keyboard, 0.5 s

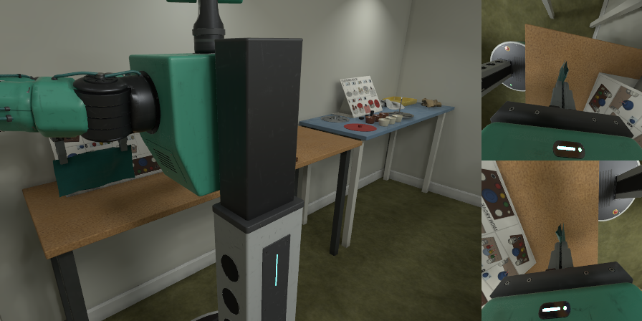R -402 322 1002, 0 100 0, 64 0 -77, 2. L -543 323 883, 0 100 0, -64 0 77, 2. Base. Camera 523, 0 35 94, 100 1 0

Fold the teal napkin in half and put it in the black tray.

R> d13 r53 w26 e1 x2 L> d14 r52 w26 x2
